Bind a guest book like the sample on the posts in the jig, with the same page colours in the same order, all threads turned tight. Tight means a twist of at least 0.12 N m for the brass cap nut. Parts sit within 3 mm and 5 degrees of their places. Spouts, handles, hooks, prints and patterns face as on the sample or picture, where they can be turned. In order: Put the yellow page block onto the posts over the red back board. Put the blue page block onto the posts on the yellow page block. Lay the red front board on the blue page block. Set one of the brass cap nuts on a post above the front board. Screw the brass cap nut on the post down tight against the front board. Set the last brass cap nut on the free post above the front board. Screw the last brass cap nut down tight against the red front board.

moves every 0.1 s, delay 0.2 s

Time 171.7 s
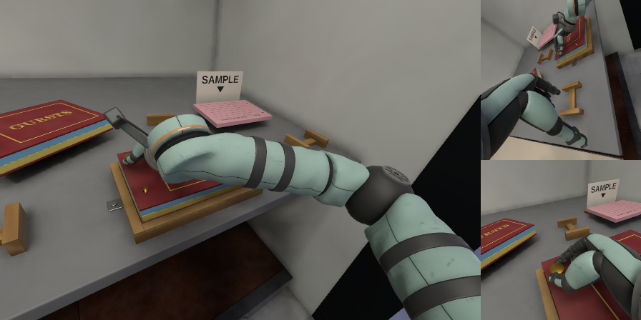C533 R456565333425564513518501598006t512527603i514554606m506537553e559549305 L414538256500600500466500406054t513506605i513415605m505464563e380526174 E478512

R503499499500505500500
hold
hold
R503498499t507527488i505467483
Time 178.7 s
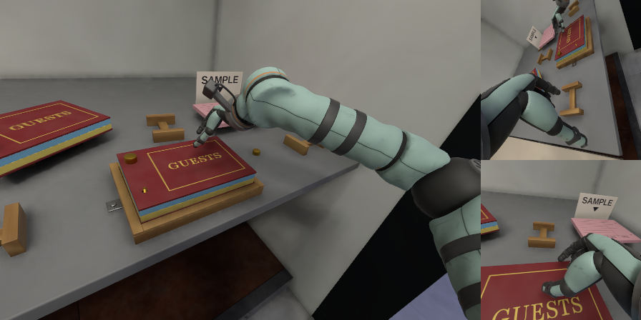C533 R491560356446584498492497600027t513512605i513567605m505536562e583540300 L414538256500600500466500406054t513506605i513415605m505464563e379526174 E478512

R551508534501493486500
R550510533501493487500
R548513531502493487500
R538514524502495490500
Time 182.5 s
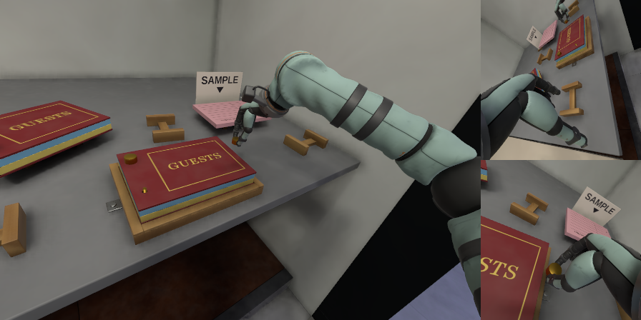C533 R505560356476597493472500596009t513524604i514554605m505537553e585536298 L414538256500600500466500406054t513506605i513415605m505464563e379526174 E478512

R465490456499498500500
R465492456499498500500e477488503
R466493457499498500500e474486502
R466494457500498501500
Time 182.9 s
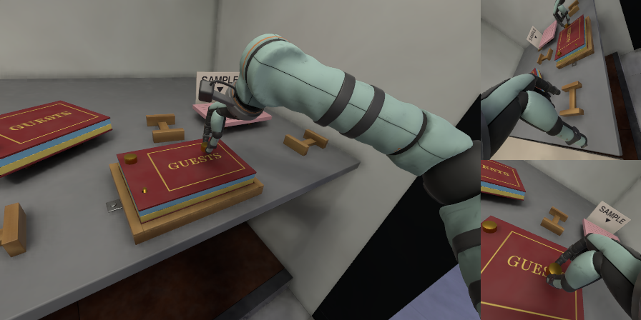C533 R488556335476597492469500595009t513524604i514554605m505538553e576530300 L414538256500600500466500406054t513506605i513415605m505464563e379527174 E478512

R470496462500498501500
R478500471
R487501482
R495500492
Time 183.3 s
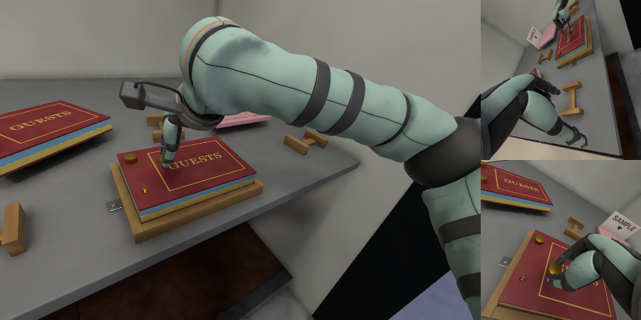C533 R473554318476597492467500594009t513524604i514554605m505538553e565525300 L414538256500600500466500406054t513506605i513415605m505464563e379526174 E478512

hold
hold
hold
R500506499500499500500
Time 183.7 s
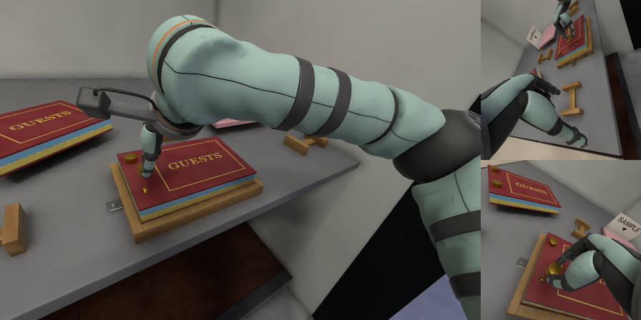C533 R471555315476597491466500594009t513524604i514554605m505538553e564525300 L414538256500600500466500406054t513506605i513415605m505464563e379526174 E478512

R499514498
R499514498
R500509498
R501506498
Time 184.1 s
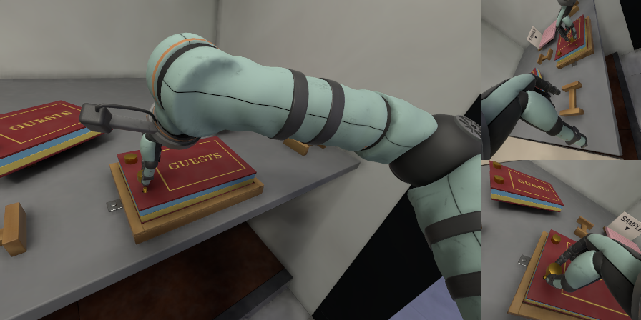C533 R470559315476597491466500594009t513524604i514554605m505538553e563526301 L414538256500600500466500406054t513506605i513415605m505464563e379526174 E478512

R501504499
R501503499
R501503499
R501502500
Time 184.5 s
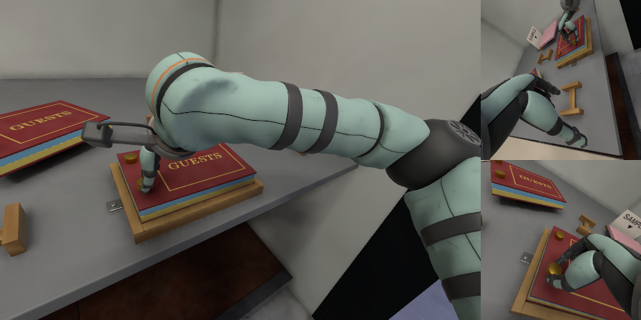C533 R470562314476597491466500594009t513524604i514554605m505538553e563528301 L414538256500600500466500406054t513506605i513415605m505464563e379526174 E478512

R501501500
hold
R502499499
hold
hold
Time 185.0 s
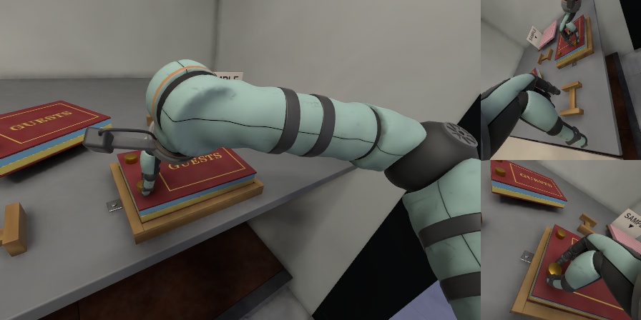C533 R470564314476597491466500594009t513524604i514554605m505538553e563529301 L414538257500600500466500406054t513506605i513415605m505464563e379527174 E478512

R502500499t502510498i501490497
Rt500503499i500497499
Rt500499500i500501500
R501499499t499499500i500501500
R501498500t499498500i500501500
R500497499501500498500t499498500i500502500
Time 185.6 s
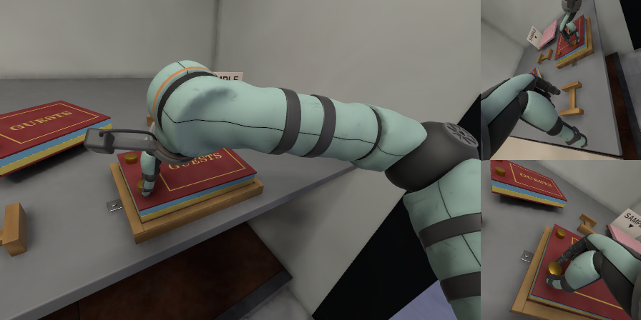C533 R470564314476597491466500594011t514523604i514556605m505538553e564529302 L414538257500600500466500406054t513506605i513415605m505464563e379527174 E478512

R493497495505500487500t500496500i501503500
R487498491509500477500t500497500i500503500
R491498490507500482500m500499504
R500498491i499501500m500499506
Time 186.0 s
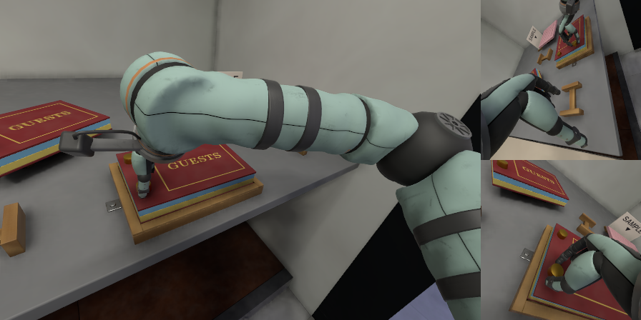C533 R468564313489599496466500594015t513520604i514558605m505538553e558526301 L414538256500600500466500406054t513506605i513415605m505464563e379526174 E478512

R509498497m500499506
R514498503m500500505
R515499502
R515499497
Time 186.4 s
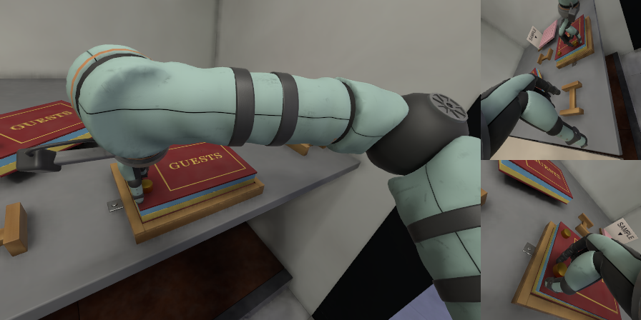C533 R469563312500600500466500594018t513519604i513562606m505536559e552521299 L414538257500600500466500406054t513506605i513415605m505464563e380526175 E478512

R512498491i499495499m500500501
R509498488i500493499
R508498492i501492499
R507498501i502492499
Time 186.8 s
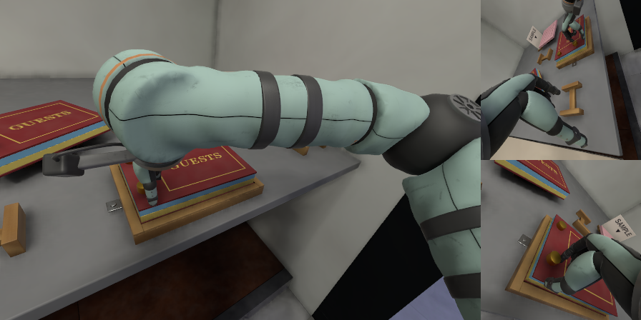C534 R474563310500600500466500594020t513519604i511565606m505536561e556521298 L414538256500600500466500406054t513506605i513415605m505464563e379526174 E478512

R496499517i501494499
R485499528i500500501
R483499518i500502501
R486499503i500503500m500500501
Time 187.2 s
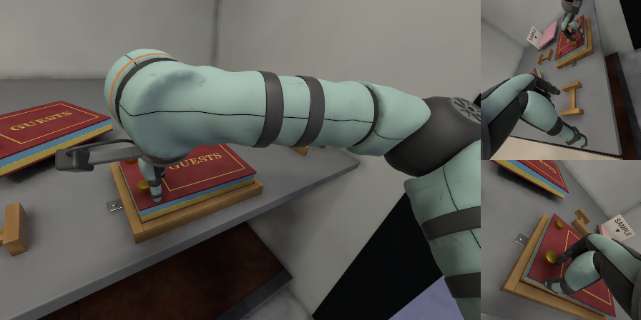C533 R473564315500600500466500594015t513518604i513557605m505536561e557522299 L414538257500600500466500406054t513506605i513415605m505464563e379527175 E478512

R488498497
R488498500t504505500i500501500
R489499507
R492499511t504510499
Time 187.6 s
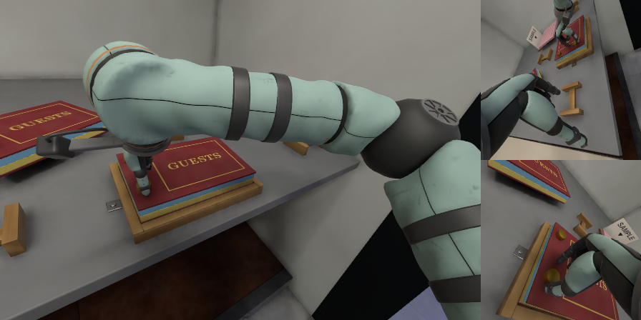C533 R466564317500600500465500594024t511511605i513560605m505536562e549523300 L414538257500600500466500406054t513506605i513415605m505464563e379527175 E478512

R494499507t501513499
R496499498t498512498
R506498481t498503500
R517497470t498498500
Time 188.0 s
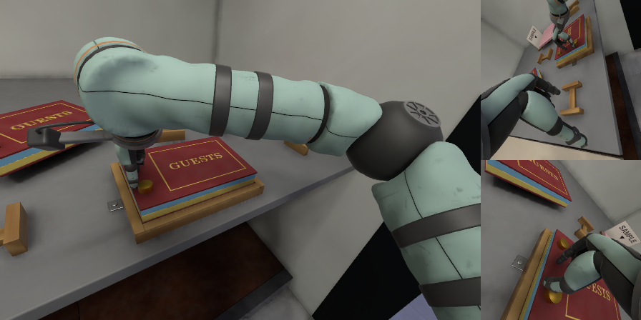C533 R463564319500600499466501594015t515520604i513560605m505536562e547524299 L414539257500600500466500406054t513506605i513415605m505464563e380526174 E478512

R520497480t498496501
R517499496t499497500
R515500502
R514499499
